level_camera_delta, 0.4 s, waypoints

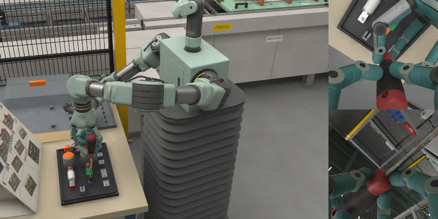R -245 995 1180, 31 4 -95, 90 31 31, 21, tips 0 -23 146, 14 8 143, -13 9 143. L -262 937 1177, 1 100 0, 11 0 99, 29, tips 0 17 142, 9 -4 139, -41 -3 146. Base. Camera 2027, 1 56 83, 100 -3 0

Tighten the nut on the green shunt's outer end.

R500500500500500500485t500521490i480487487m516485489 L500500500500500500539t500524505i526484508m503482500 B500500500
